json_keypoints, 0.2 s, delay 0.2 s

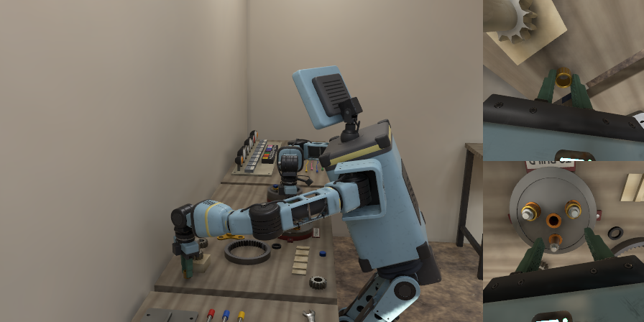R 337 -75 104, 0 0 -100, -33 94 0, 70. L 596 412 31, -1 0 -100, -73 68 0, 27. Base. Camera -34 1794 831, 29 -92 -26, -96 -29 -1
{"right": {"points": [337.3, -75.1, 224.1, 351.6, -117.8, 104.1, 321.8, -32.8, 104.1]}, "left": {"points": [596.6, 411.8, 150.8, 578.9, 427.8, 31.0, 613.0, 396.2, 30.7]}, "base": [0.0, 0.0, 0.000]}

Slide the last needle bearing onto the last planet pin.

{"right": {"points": [365.0, -85.7, 224.8, 391.2, -122.2, 104.8, 337.5, -49.9, 104.9]}, "left": {"points": [581.6, 386.7, 214.9, 573.7, 393.8, 94.9, 587.3, 379.1, 94.8]}, "base": [-0.1, -0.2, 0.000]}
